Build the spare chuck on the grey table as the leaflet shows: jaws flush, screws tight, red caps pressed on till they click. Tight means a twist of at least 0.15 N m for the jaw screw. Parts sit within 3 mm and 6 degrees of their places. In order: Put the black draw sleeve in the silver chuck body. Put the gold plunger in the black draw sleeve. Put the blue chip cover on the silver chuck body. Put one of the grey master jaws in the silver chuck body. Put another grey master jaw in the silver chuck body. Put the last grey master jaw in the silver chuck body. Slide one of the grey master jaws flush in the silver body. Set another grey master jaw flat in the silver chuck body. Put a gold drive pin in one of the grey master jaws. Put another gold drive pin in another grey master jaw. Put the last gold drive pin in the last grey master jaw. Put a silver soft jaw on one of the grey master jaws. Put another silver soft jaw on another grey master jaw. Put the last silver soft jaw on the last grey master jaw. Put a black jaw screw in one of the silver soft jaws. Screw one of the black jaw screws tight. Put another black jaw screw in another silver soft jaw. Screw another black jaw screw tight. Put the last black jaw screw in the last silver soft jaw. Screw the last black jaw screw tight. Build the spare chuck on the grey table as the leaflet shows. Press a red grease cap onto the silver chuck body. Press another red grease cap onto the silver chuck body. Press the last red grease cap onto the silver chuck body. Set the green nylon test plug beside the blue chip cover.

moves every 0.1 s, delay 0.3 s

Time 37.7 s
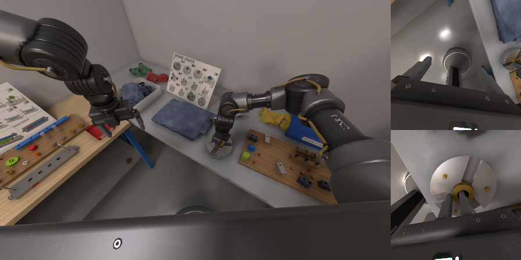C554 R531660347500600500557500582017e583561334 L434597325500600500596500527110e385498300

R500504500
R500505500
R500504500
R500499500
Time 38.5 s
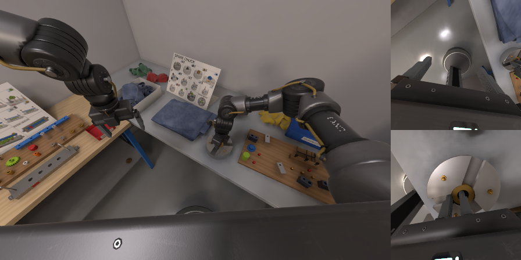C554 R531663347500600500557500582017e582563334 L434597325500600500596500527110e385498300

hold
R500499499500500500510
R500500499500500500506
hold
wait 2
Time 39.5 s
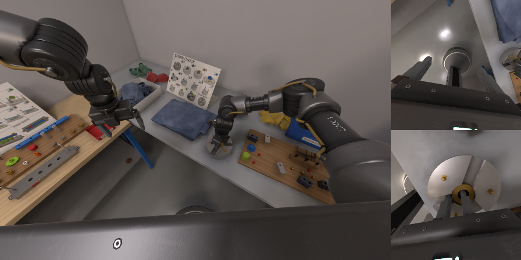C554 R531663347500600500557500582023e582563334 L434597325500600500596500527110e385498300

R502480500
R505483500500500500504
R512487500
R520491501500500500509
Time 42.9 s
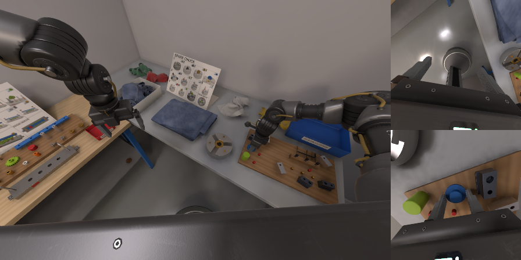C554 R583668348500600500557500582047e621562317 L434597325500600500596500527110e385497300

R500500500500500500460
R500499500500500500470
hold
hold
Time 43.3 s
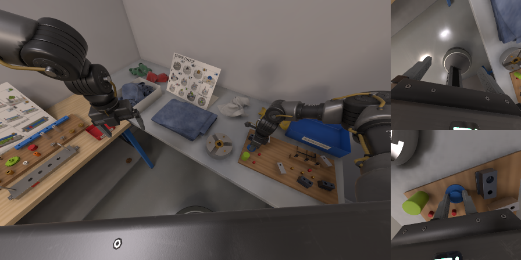C554 R583668348500600500557500582027e621562317 L434597325500600500596500527110e385497300

hold
R500492499
R499485499
R496481500
R492481500
R486482501
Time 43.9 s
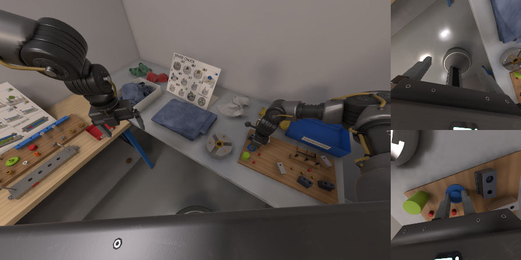C554 R583666348500600500557500582027e622560316 L434597325500600500596500527110e385497300

R479483501
R470485502e481490515
R463488501e475492518
R456490502e469497520
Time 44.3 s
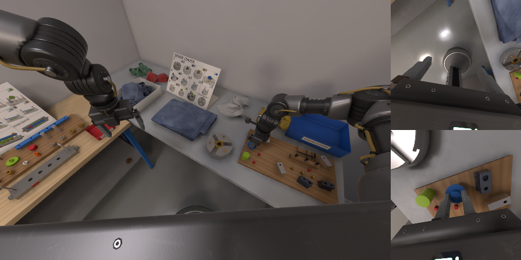C554 R580660348500600500557500582027e621557317 L434597325500600500596500527110e385497300

R453492502
R452494502
R453496501
R455498501
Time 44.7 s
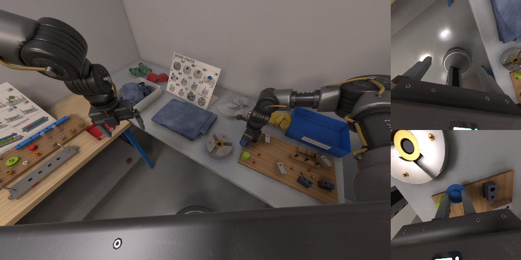C554 R566654349500600500557500582027e612554324 L434597325500600500596500527110e385497300

R459499502
R467501502
R474503501
R482505500
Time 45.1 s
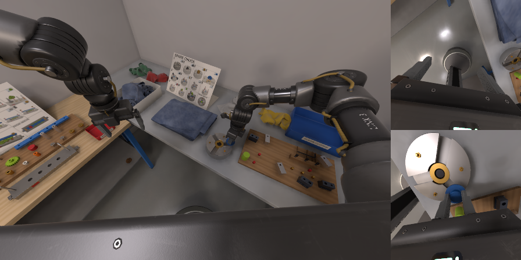C554 R546652350500600500557500582027e597555331 L434597325500600500596500527110e385497300

R489506500
R496507500
R499507500
hold
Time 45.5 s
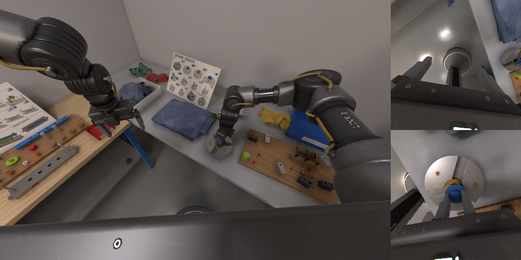C554 R535654350500600500557500582027e587557334 L434597325500600500596500527110e385497300

R500501500
hold
hold
hold
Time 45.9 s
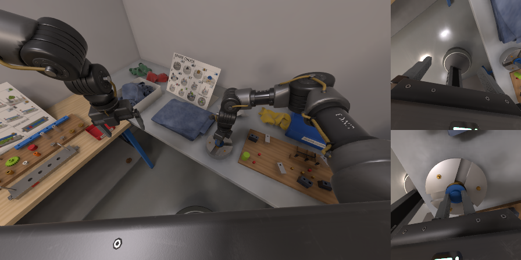C554 R534656350500600500557500582027e585559334 L434597325500600500596500527110e385497300

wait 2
R501500500
R500501500
R500503500
R500504500
R500505500
R500506500
R500506499
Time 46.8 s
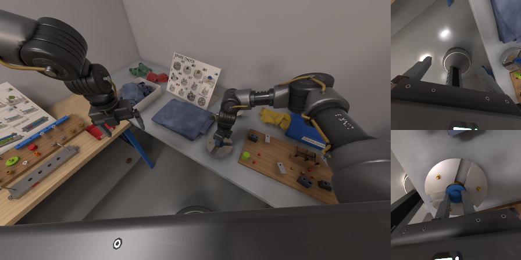C554 R534657350500600500557500582027e585559334 L434597325500600500596500527110e385497300

R500505499
hold
hold
hold
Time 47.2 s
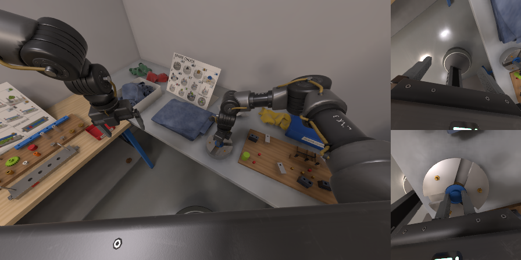C554 R534660350500600500557500582027e585561334 L434597325500600500596500527110e385497300

R500500500
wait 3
R500500500500500500510
R500501500
hold
R500501500
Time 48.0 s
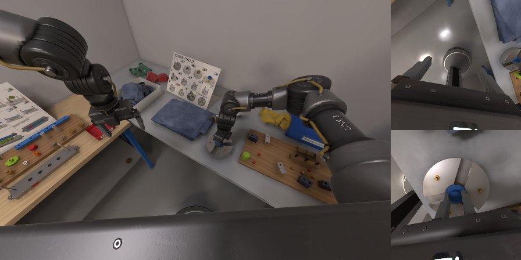C554 R534660350500600500557500582027e585561334 L434597325500600500596500527110e385497300

R500498500
R500489500
R501479500
R503476501500503500500
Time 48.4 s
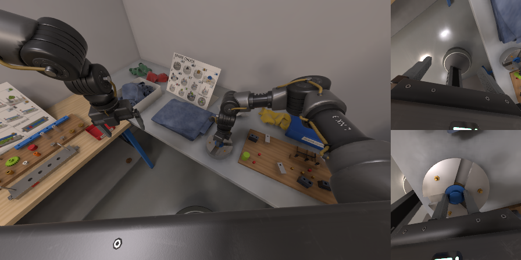C554 R534660350500600500557500582037e584561334 L434597325500600500596500527110e385497300

R507479502500506499504
R514484503500511500500
R521488505500517500510
R530492507500523500500
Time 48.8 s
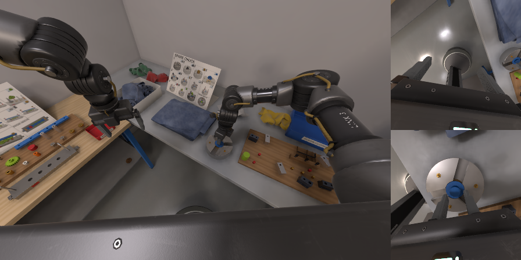C554 R535652351500600500559500581037e586557334 L434597325500600500596500527110e385497300

R536496508500528500517
R541499510500532500500
R543501511500535500507
R545503511500536500500
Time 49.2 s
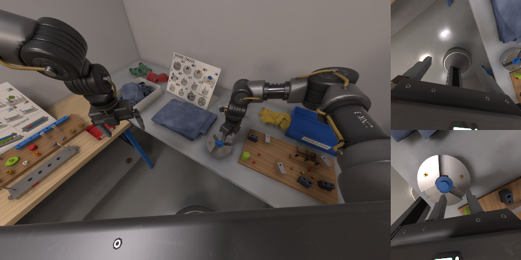C554 R546647353500600500581500558054e597554331 L434597325500600500596500527110e385497300

R545505511500536500507
R545507511500536500500
R544508511500535500500
R541508510500532500500e517503489
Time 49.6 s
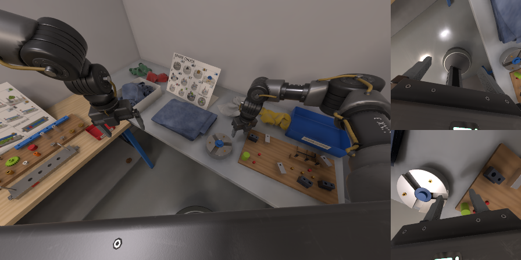C554 R562648358500600500599500517067e606555327 L434597325500600500596500527110e385497300

R537508509500529499500
R531509507500524499500
R524509506501519500500
R516508504501513500500
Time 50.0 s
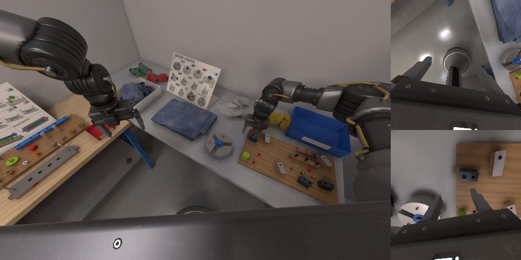C554 R580652362500600500595500469068e615558321 L434597325500600500596500527110e385498300

R509508502500508500500
R504508501
R501506501
hold
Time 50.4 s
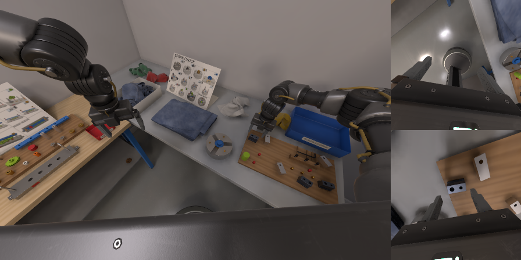C554 R589655364500600500584500446068e619560318 L434597325500600500596500527110e385498300

hold
hold
hold
hold
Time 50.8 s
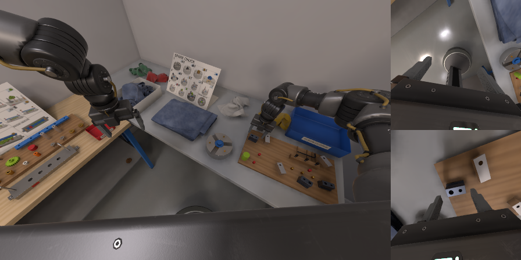C554 R590657364500600500583500445068e618562318 L434597325500600500596500527110e385498300

R500501500
R500506500
R500511500
R501514500
R501514500
R500512500
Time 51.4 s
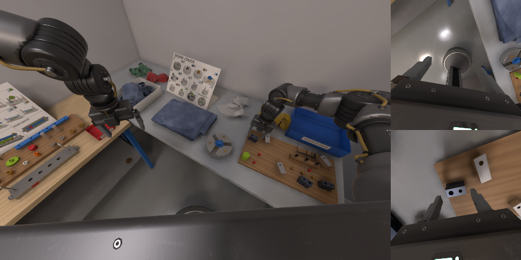C554 R590659364500600500583500445068e618562318 L434597325500600500596500527110e385498300

R500510500
hold
hold
R499500500
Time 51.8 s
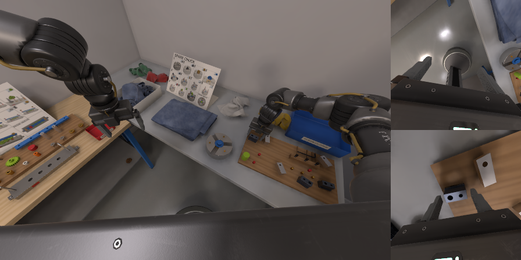C554 R590665365500600500584500445068e617565319 L434597325500600500596500527110e385498300

R499500500500500500460
R500500499500500500460
R500500500500500500460
R500500500500500500460
R500500500500500500490
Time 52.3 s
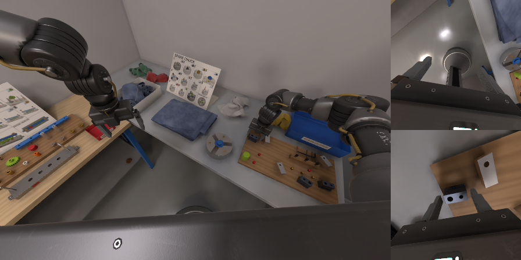C554 R590666365500600500584500445068e616566319 L434597325500600500596500527110e385498300

R500500500500500500490
R500500500500500500490
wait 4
R500495500
R500490500
R498485499501499500500
R495484497500497500500
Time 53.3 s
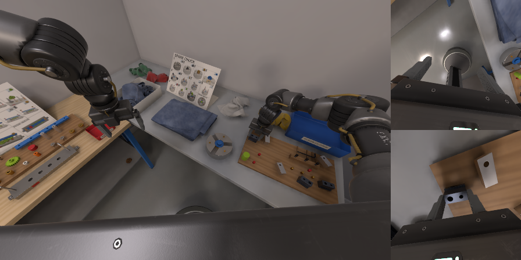C554 R590665364500600500584500445052e616566319 L434597325500600500596500527110e385498300

R491483495500495500500
R487485493500492500500
R483486490500489500500
R478487488500487500500
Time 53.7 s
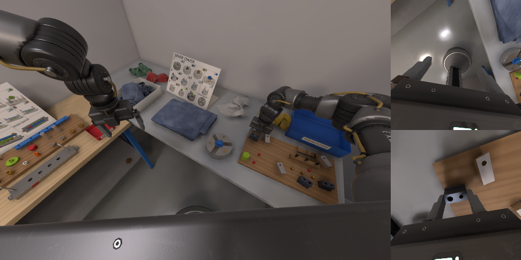C554 R588660364500600500585500447052e618563318 L434597325500600500596500527110e385498300

R475488486500485500500
R472488485500483500500
R472490484499483500500e492491507
R472491485499483500500
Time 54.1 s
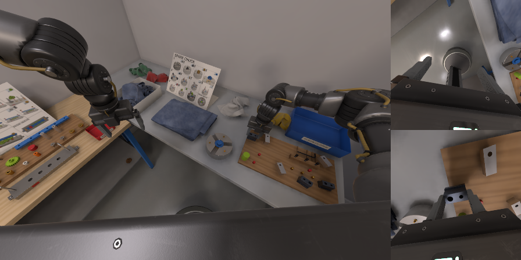C554 R582655360500600500591500459052e618561318 L434597325500600500596500527110e385498300

R474493486500484500500
R477495487500485500500
R481497488500488500500
R484499491500490500500
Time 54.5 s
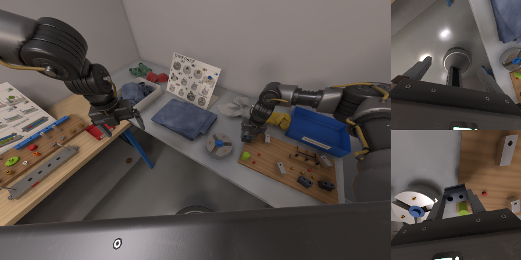C554 R571651354500600500598500482052e615557321 L434597325500600500596500527110e385497300

R489502494500493500500
R494505496
R497508498500499500500
R499511499
